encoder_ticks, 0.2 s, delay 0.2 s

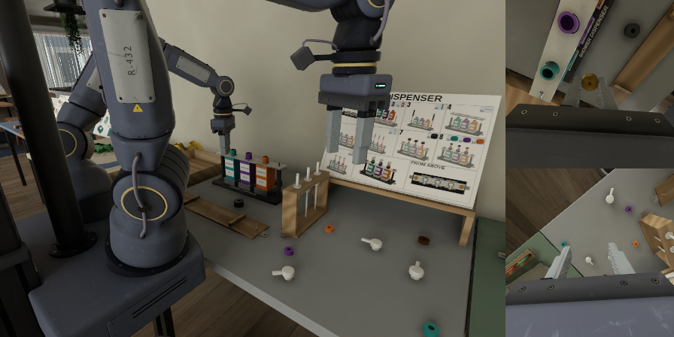R joints 46 -10 10 99 -15 80 -4, 272 -449 312, 0 0 -100, 50 87 0, 58. L joints -27 42 -13 84 -12 62 138, 511 77 165, -1 0 -100, -91 -42 1, 25. Torso joints 515. Base. Camera -163 -608 444, 72 60 -35, 63 -77 -2
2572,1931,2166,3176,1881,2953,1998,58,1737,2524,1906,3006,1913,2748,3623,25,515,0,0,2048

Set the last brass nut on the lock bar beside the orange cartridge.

2572,1931,2166,3176,1881,2953,1997,58,1808,2547,1849,2869,1954,2823,3678,14,515,0,0,2048
